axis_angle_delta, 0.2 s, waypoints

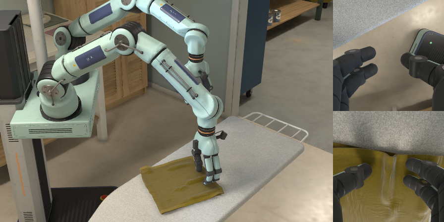R 623 -522 912, 0 0 -100, 38 -93 0, 52, tips 0 -38 177, 15 37 178, -15 36 178. L 622 -155 1026, 0 0 -100, -92 -38 0, 38, tips 0 31 177, 15 -29 178, -15 -30 178. Camera 419 -1880 1950, 4 87 -49, 100 -5 0

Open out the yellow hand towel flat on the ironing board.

right position: 0.0 0.0 -0.4; rotation: 0.62 0.20 0.76 0.2; gripper: 5.3; thumb: 0.0 0.0 0.0; index: 0.0 0.0 0.0; middle: 0.0 0.1 0.0
left position: 0.0 0.0 0.0; rotation: 0.07 0.32 0.95 0.8; thumb: 0.0 0.0 0.0; index: 0.0 0.0 0.0; middle: 0.0 -0.1 0.0
